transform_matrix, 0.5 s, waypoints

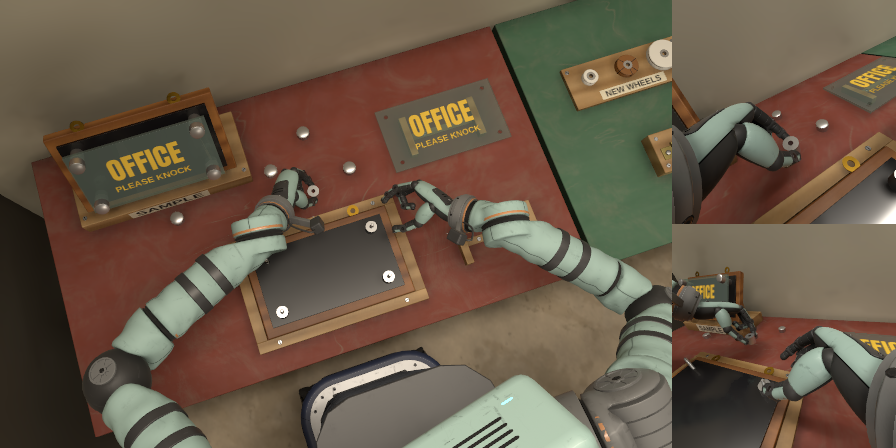R 458 -96 93, -1 78 -62, 100 0 -2, 27, tips 13 12 105, 13 66 106, 6 37 62. L 547 25 68, -6 -49 -87, -99 11 0, 8, tips 12 -24 104, 13 -52 105, 6 -37 56. Base. Camera 235 101 1163, 21 -9 -97, -32 -95 2
right matrix: 0.016 1.000 -0.010 0.458 0.621 -0.002 0.784 -0.096 0.784 -0.018 -0.621 0.093; gripper: 0.027; thumb: 0.013 0.012 0.105; index: 0.013 0.066 0.106; middle: 0.006 0.037 0.062
left matrix: -0.099 -0.994 -0.055 0.547 -0.863 0.113 -0.493 0.025 0.496 -0.001 -0.868 0.068; gripper: 0.008; thumb: 0.012 -0.024 0.104; index: 0.013 -0.052 0.105; middle: 0.006 -0.037 0.056
base: 0.000 0.000 0.000

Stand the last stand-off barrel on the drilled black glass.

right matrix: 0.016 1.000 -0.009 0.457 0.622 -0.002 0.783 -0.095 0.782 -0.018 -0.622 0.093; thumb: 0.013 0.012 0.104; middle: 0.006 0.037 0.061
left matrix: 0.087 -0.995 0.047 0.481 -0.862 -0.098 -0.497 0.110 0.500 0.003 -0.866 0.093; gripper: 0.000; thumb: 0.013 -0.031 0.102; index: 0.014 -0.046 0.103; middle: 0.006 -0.037 0.055
